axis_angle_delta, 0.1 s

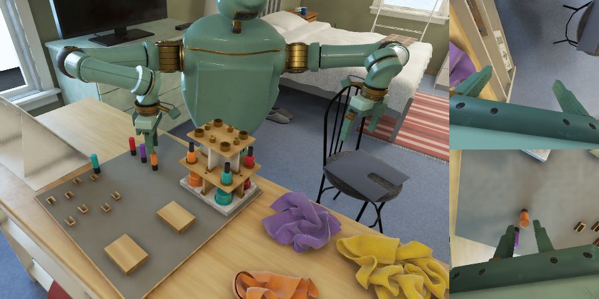R 427 -282 102, 0 0 -100, 98 -17 0, 33. L 477 344 174, 0 0 -100, -38 92 0, 110. Camera 1190 -161 634, -81 11 -58, 10 99 5

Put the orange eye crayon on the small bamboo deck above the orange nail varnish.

right position: 0.1 0.0 -1.3
left position: 0.0 0.0 0.0; rotation: -0.50 -0.39 0.77 0.1
